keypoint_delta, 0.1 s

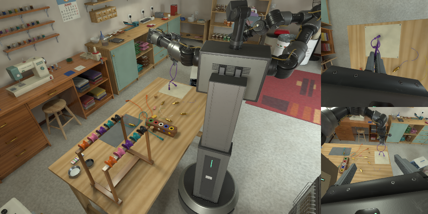R 436 460 1299, -71 50 50, 42 -27 86, 110. L 96 798 1680, -3 94 35, 68 28 -68, 5. Base. Camera 1112, -3 61 79, 100 5 0

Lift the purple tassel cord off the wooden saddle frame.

R500500500 L523525486500499503503502494 B500500500
